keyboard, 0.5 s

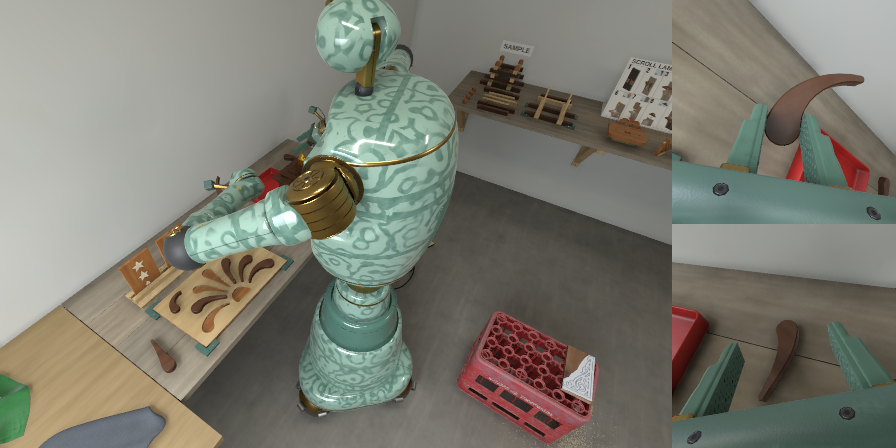R -126 793 1243, -80 60 7, 9 0 100, 74. L -326 761 875, -50 68 54, 23 -50 84, 29. Base. Camera 1667, 2 71 71, 100 -3 0

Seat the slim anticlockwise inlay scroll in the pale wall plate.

L> d3 r15 s96 i15 e11 j7 x11
